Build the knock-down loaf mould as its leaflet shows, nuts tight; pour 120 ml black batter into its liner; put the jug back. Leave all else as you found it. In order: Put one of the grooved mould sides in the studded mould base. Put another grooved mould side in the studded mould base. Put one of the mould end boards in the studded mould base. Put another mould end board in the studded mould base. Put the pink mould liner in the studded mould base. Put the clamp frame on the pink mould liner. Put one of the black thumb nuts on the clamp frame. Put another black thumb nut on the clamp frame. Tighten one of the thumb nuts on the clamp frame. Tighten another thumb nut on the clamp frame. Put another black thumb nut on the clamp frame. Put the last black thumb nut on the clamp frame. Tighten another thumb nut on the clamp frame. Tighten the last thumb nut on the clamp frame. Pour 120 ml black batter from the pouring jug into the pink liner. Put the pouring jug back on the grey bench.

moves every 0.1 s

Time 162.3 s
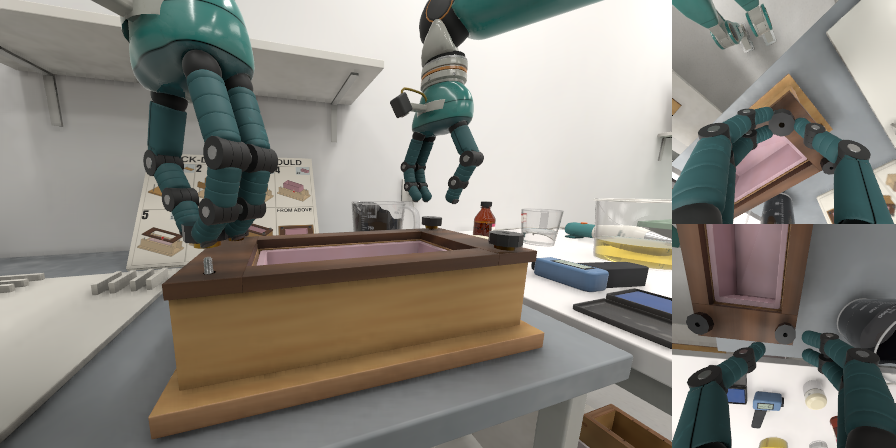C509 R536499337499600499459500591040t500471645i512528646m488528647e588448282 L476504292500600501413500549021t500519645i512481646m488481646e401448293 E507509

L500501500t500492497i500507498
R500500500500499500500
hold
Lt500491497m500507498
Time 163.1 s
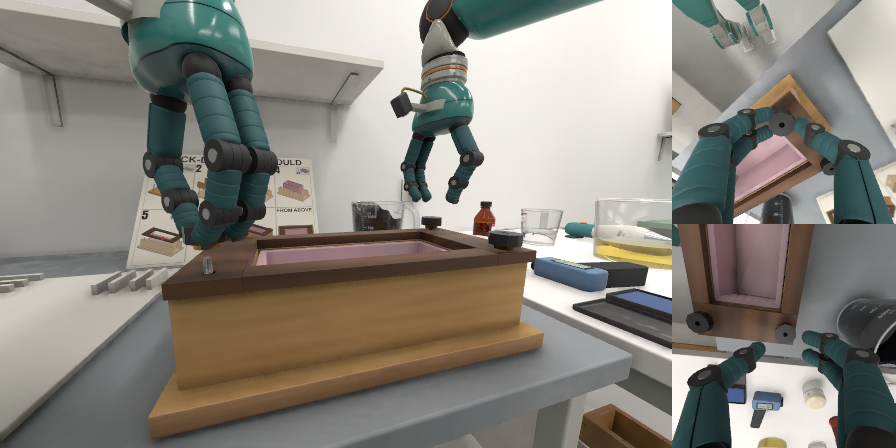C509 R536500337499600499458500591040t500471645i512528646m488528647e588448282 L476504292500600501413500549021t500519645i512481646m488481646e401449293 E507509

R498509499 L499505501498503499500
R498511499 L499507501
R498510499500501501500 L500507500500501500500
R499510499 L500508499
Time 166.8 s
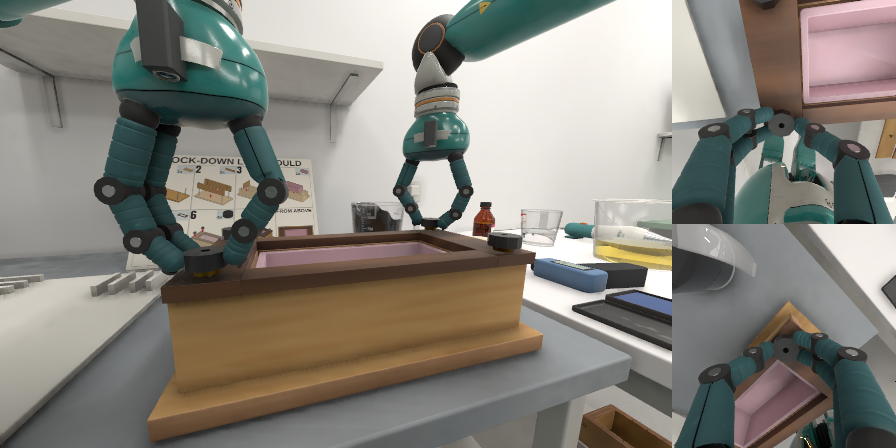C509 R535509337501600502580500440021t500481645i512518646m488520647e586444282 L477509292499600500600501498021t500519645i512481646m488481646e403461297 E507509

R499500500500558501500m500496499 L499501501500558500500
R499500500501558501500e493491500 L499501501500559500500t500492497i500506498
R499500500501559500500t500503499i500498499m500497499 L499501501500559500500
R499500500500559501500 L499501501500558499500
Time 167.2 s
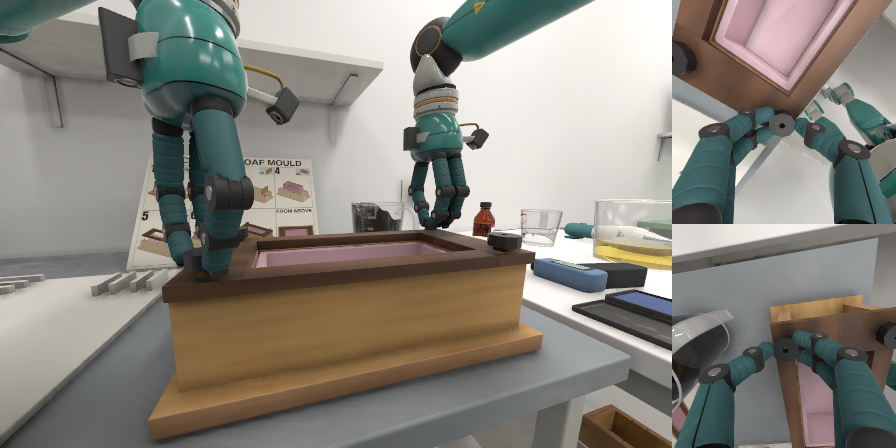C509 R535509338503600500506500400021t500481645i512517646m488520647e583441282 L476509291499600501563501422021t500520645i512481646m488481646e403465297 E507509

R499500500500559501500t500504499 L499500501499559499500e499507500
R499500500501558501500e494490498 L499501501500558500500t500490497i500506498e497496498
R500500500501558501500t500505498i500497499m500496498 L499501501500558500500i500507498m500506498e497493498
R500499499501559501500 L499500502500558500500
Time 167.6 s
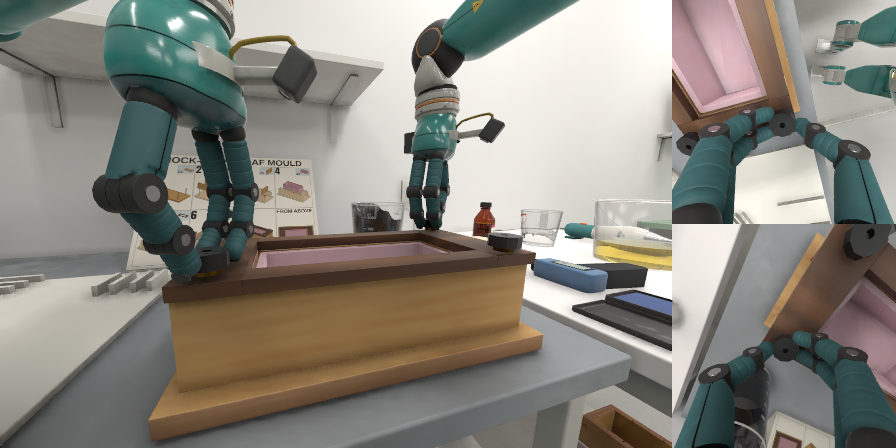C509 R536509337501600499427500431021t500481645i512517646m488520646e582437281 L476509291500600501481501402021t500520645i512481646m488482646e402465297 E507509

R500500499500559501500m500496499 L500500502499559500500
R500499500500558501500t500507498i500496499m500495499 L500501502500558499500e500507500
R500499499501559501500t500509497i500495499m500494499 L500501501500558499500
R500499499501558500500e494487495 L500501501500558500500
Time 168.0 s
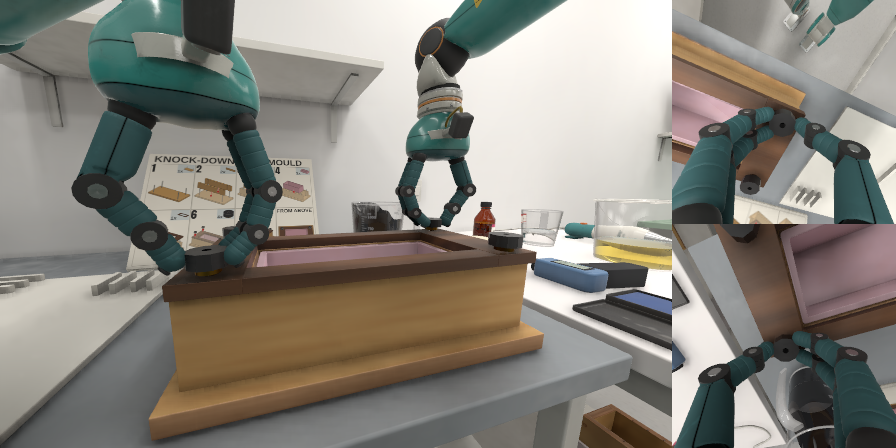C509 R536509337500600498400500501020t500481645i512517646m488520646e580434280 L476509291501600501419501442021t500520645i512481646m488482646e402468297 E507509

R500500499500554501500t500506498i500496499m500495499 L500501501499555500500t500493498i500505499m500504500
R500500500500534501500t500502499i500499499m500498499 L500501501500535500500t500498500i500502500m500501500
R500500500500513500500t500499500i500501500m500501500 L500501501500513500500t500501500i500499500m500499500
Rt500497500i500502500m500502500 Lt500502500i500498500m500498500
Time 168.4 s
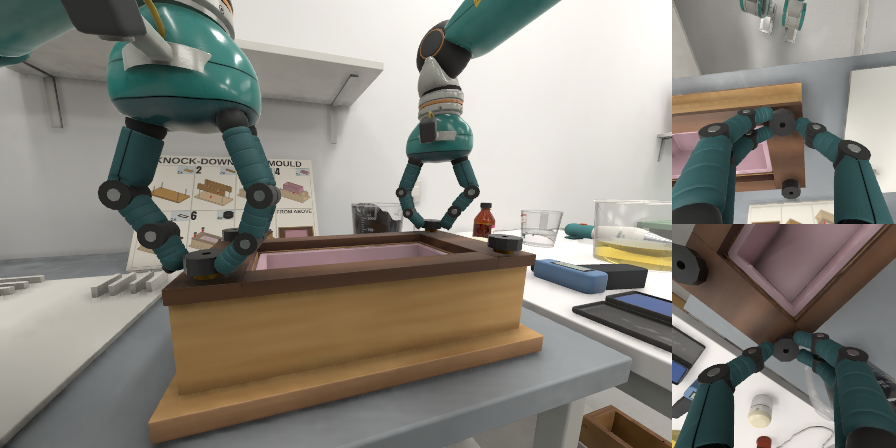C509 R535510336499600498414500551022t500480645i512518646m488521647e578431279 L476510292501600500400501491024t500521646i512480647m488481646e403471297 E507509

Rt500496500i500503500m500503500 Lt500503500i500497500m500497500
Rt500496500i500504500m500504500 Lt500504500i500496500m500496500
Rt500497500i500504500
Rt500498500i500504500m500501500 Lm500497500
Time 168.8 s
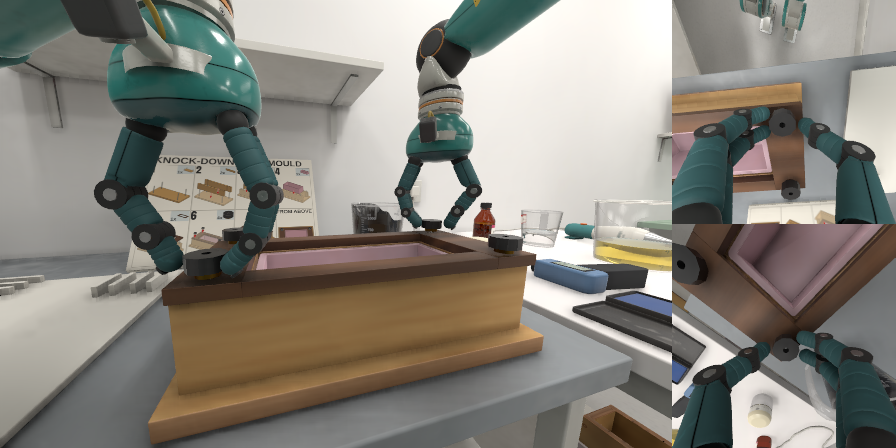C509 R535510336499600498414500550031t500476645i512523646m488525647e578431279 L476510292501600500400501491032t500525646i512476647m488477646e403471297 E507509

Rt500498500 Lt500501500
Lt500501500i500499500m500498500
R500500500500496500500i500501500 L500500500500496500500
R500500500500476500500 L500500499500476500500
R500500501501455500500 L500500499501454501500e497482498
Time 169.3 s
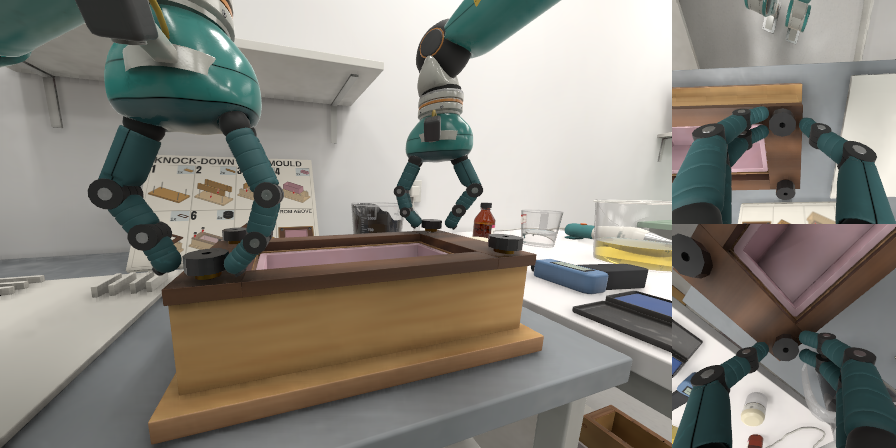C509 R535510337499600498407500537033t500474645i512525646m488525647e579432279 L476510292501600500403501476034t500526646i512475647m488475646e403470297 E507509

R500500501500444500500 L500500499501444501500e496476497
R500500501500442500500m500501500 L501499500500442500500
R499500501499441499500 L501500499500441500500
R499500501499441499500 L501500500500440500500
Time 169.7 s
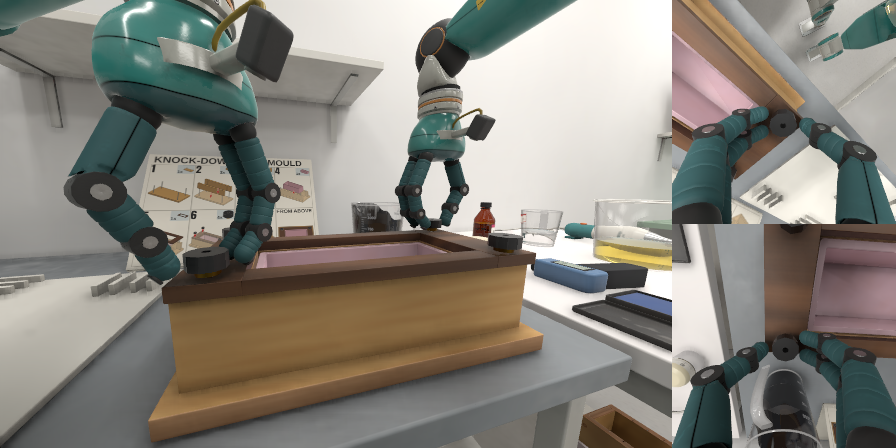C509 R535509337500600498411499455034t500474645i512525646m488525647e582436280 L476509291500600500454500411034t500526646i512475647m488475646e402463296 E507509

R499500501499442499500e501507503 L501500500501441500500e499491499
R499500501500442499500 L501499500501442500500
R498500500500441500500 L501499500500442500500
R499500500499441499500 L501500500500441500500e500491498
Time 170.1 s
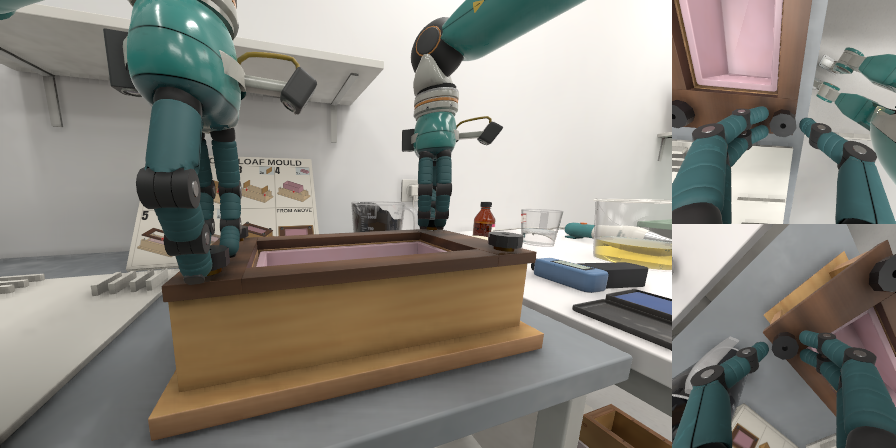C509 R535509337501600499477499403034t500474645i512525646m488526647e583440281 L476509291500600501538501407034t500526646i512475647m488475646e402459296 E507509

R499501500499442499500 L501501501500441500500
R498500500499441500500 L501500501501441500500
R499502499499441499500 L500501501500441500500e500491498
R499500499500442499500 L500499501500442500500
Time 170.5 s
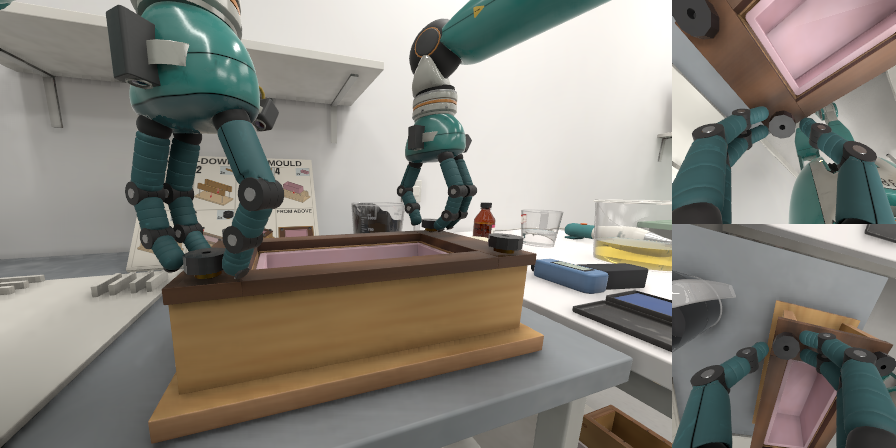C509 R534509337502600500560499420034t500474645i512525646m488526647e584443282 L477510292500600500595500470034t500526646i512475647m488475646e402456295 E507509

R499500498500442499500 L500499501500442501500
R500499499499441500500e504504500 L500500501500441501500
R500500499499441500500 L500500501501441500500
R500501499499441499500 L499500501501441500500e499492497
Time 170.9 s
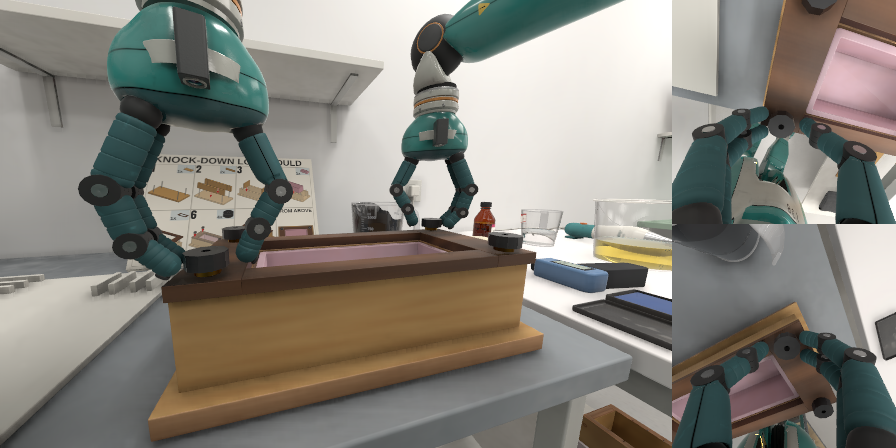C509 R534509337501600501600499493034t500474645i512525646m488526647e586446282 L477509292500600500585500553034t500526646i512475647m488475646e402453294 E507509

R500500499500441499500 L499500501500441500500
R501500499499442499500 L499500501500442500500
R501500499499442499500 L499500501500441500500e500490496
R501501499499442500500 L499500500500442501500
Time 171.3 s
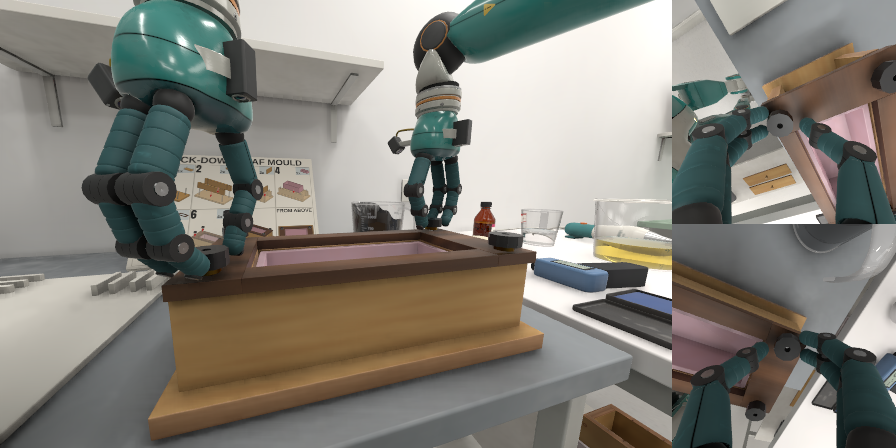C509 R534509336500600502569499572034t500474645i512525646m488526647e588449282 L476509293500600500514500599034t500526646i512475647m488475646e401449293 E507509

R501500499499442500500 L499499500500442501500
R501500500499442499500e502505500 L499500499500442500500
R501500501500441499500 L499500499501441500500
R501500500499445499500 L499500499500445500500
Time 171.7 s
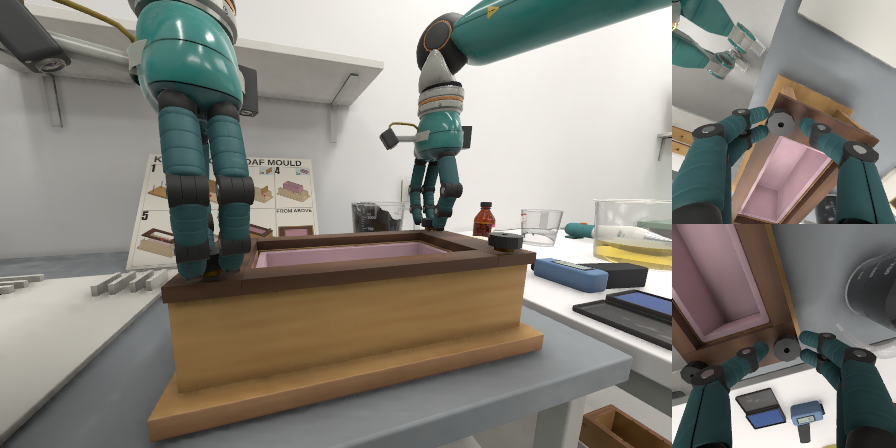C509 R535509336499600501500499600034t500474645i512525646m488526647e589451283 L476509292500600500442500581034t500526646i512475647m488475646e401446292 E507509

R501501500499466500500 L499500500500466500500
hold
R500500500500498500500
L500500500500500500500
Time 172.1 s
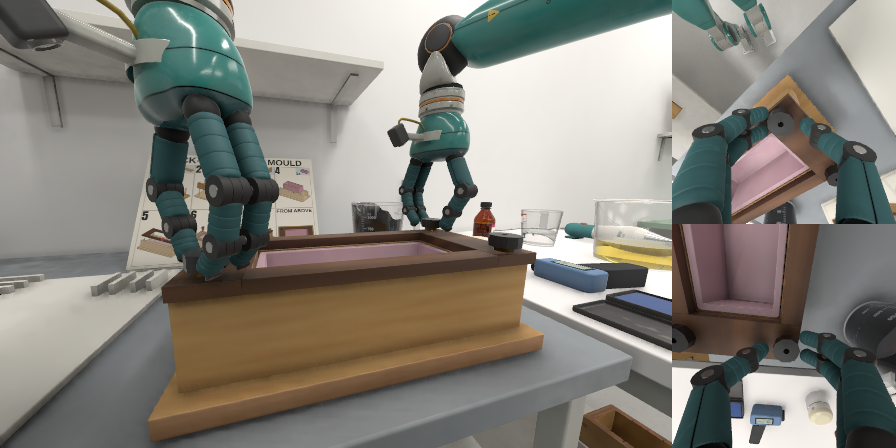C509 R535509336498600500460499591034t500474645i512525646m488526647e589453283 L475509292500600500414500551034t500526646i512475647m488475646e400445291 E507509

hold
Rt500503500i500496500m500495500 Lt500496500i500504500m500504500
Rt500504500 Lt500495500i500505500
Rt500504500i500496500m500495500 Lt500495500i500505500m500504500
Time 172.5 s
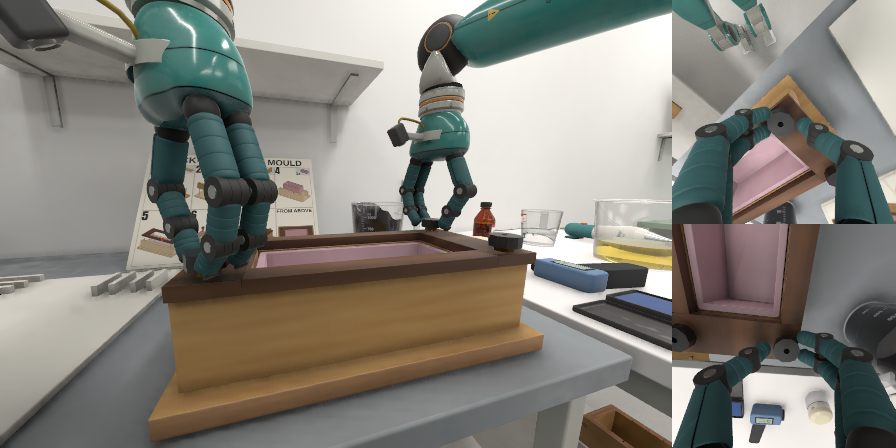C509 R535509336498600500460499591029t500476645i512522646m488523647e589453283 L475509292500600500414500551029t500523646i512478647m488477646e400445291 E507509

Rt500504500i500496500m500496499 Lt500499500i500501500m500501500
Rt500504499i500497499m500495498 Lt500496498i500504498m500503499
Rt500510496i500492497m500490496 Lt500490496i500508497m500507498
Rt500510496m500489497 Lt500486494i500512496m500511496
Rt500506498i500496499m500493498 Lt500488496m500510497
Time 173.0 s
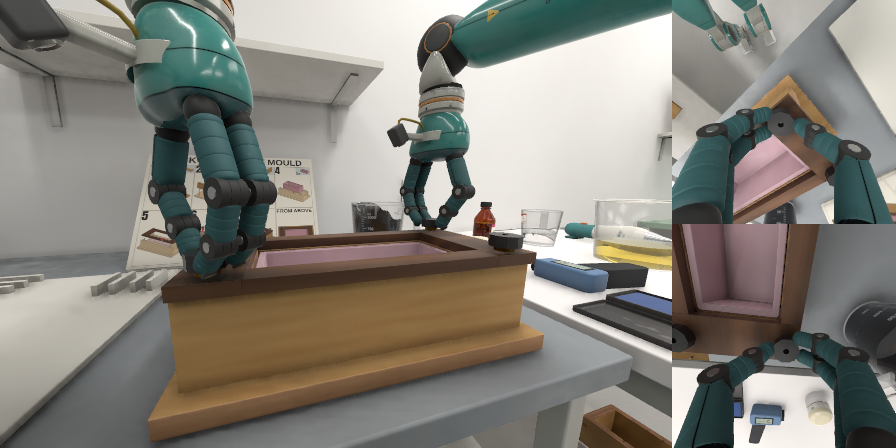C509 R535509336498600500460499592021t500481644i512518645m488521646e589453283 L476509292500600500414500551022t500518644i512479646m488480646e400445291 E507509

R500500500500504500500t500506498m500492498 L500500500500504500500t500491497i500510497m500508498e500497499
R500500499500524500500 L500500500500524500500e501499500
R499500499501546501500t500508498i500495499m500490498e501494498 L501500501500546500500
R499500499501556501500t500508497i500494498m500489497 L501500501500556500500m500507498
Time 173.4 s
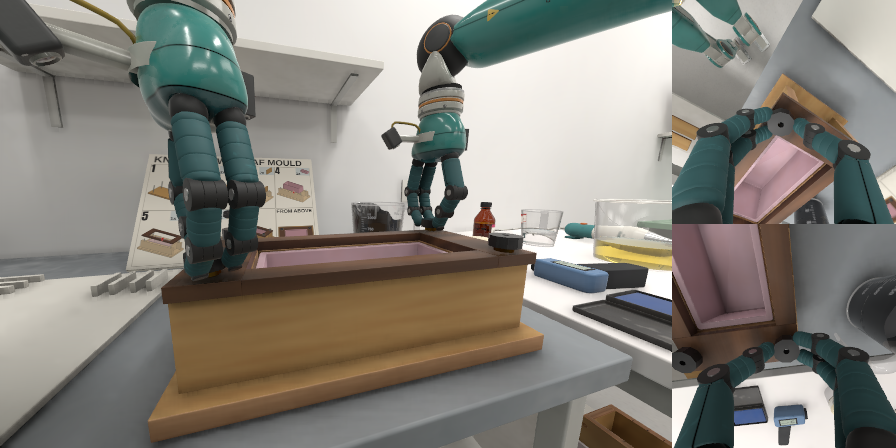C509 R535509336498600501493499600020t500482644i512518645m488521646e589452283 L476509292500600500436500577021t500518644i512480646m488480646e401446292 E507509

R499500500500559501500t500509497i500493498m500488496 L501500501500559500500
R499500500500559500500i500492498m500487496e496491499 L501500500500559500500t500490496i500511497m500509497
R499500500501559500500 L500500500500559500500t500489496i500512497m500510497
R499500499501559501500i500493498m500488496 L500500500500559500500t500488496
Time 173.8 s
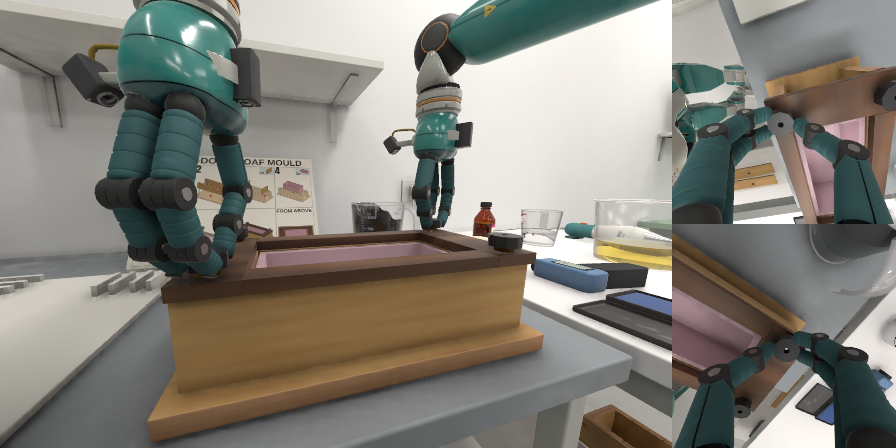C509 R535509337500600502571499570020t500482644i512517646m488521646e588448282 L476509292500600500518500598021t500518644i512480646m488480646e401450293 E507509

R499500499500559501500t500508497 L500500500500559500500t500489496i500512496e500505502
R499500500500559501500i500494498m500489497 L500500500500559500500i500511496
R499500500500558501500t500507498e495491499 L499500499500558500500
R499500499500559501500m500490497 L499500500500558500500t500491497i500510497m500509497
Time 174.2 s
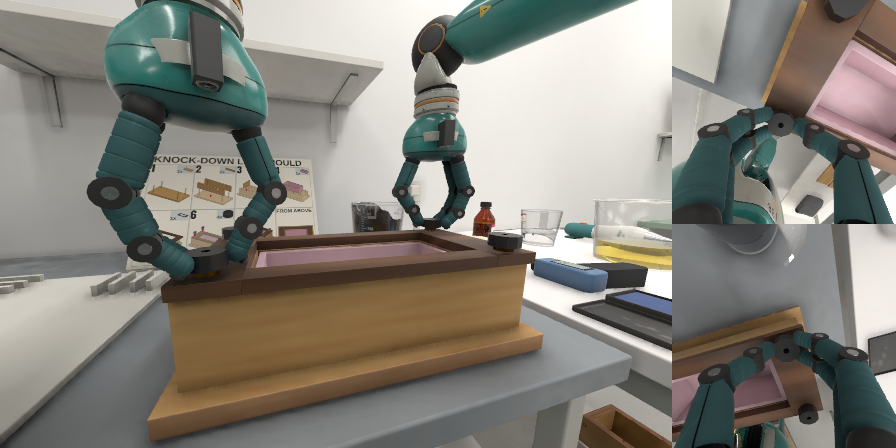C509 R535509337501600502600499491020t500482644i512517646m488520646e586446282 L477509292500600500587501550021t500518644i512480646m488480646e402453294 E507509

R499500499500559500500i500495498 L499500500500559500500
R499500500501559500500m500491497 L499500500499559499500
R499500500501559501500t500507498i500496499 L499500500499559499500i500509497e499506501
R499500500501559501500t500506498m500492498e495492499 L499500500500559500500m500508498
